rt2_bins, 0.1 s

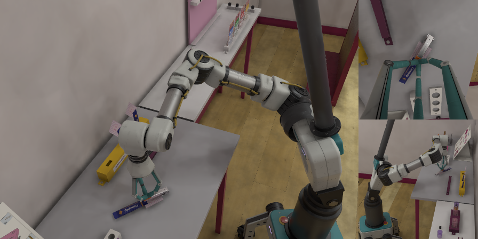R 676 74 40, 0 0 -100, -46 89 0, 0, tips 0 -4 196, 4 2 197, -3 2 196. Base. Camera 547 689 947, 0 -74 -68, -100 3 -4

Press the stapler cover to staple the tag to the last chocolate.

0 127 127 134 128 128 128 177 128 128 128 128 128 128 128 128 128 128 128 128
